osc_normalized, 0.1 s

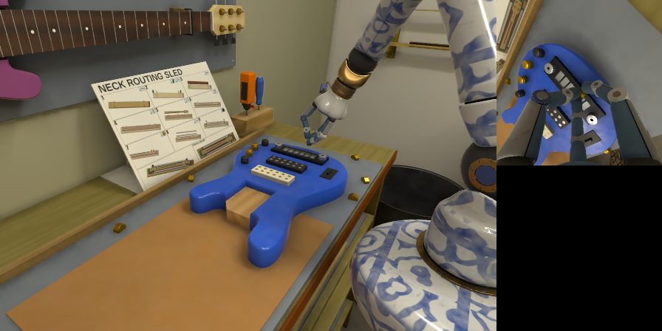R 473 -276 108, 42 8 -90, -88 -22 -43, 10, tips 0 -7 143, 16 4 146, -15 4 146. Base. Camera 139 558 459, 49 -75 -45, -83 -56 3

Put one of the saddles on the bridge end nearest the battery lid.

[-0.052, 0.045, 0.001, 0.008, -0.021, -0.097, 1.00, 0.000, 0.000, 0.000, 0.000, 0.000, 0.000, 0.000, 0.000, 0.000, 0.000, 0.000, 0.000]
